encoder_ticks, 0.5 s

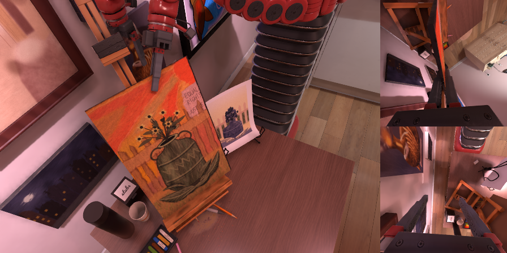R joints 68 37 -29 5 21 -39 -1, 622 -357 419, 0 0 -100, 0 100 0, 80. L joints -16 29 -18 11 -37 -34 3, 739 -156 467, 66 10 -75, 35 84 42, 7. Torso joints 764. Camera 1025 206 853, -44 -41 -80, -53 84 -14
2820,2471,1713,2101,2286,1599,2042,80,1871,2380,1845,2168,1621,1660,2081,7,764

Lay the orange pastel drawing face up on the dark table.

2823,2470,1711,2102,2286,1598,2043,80,1870,2393,1849,2165,1648,1654,2077,0,764
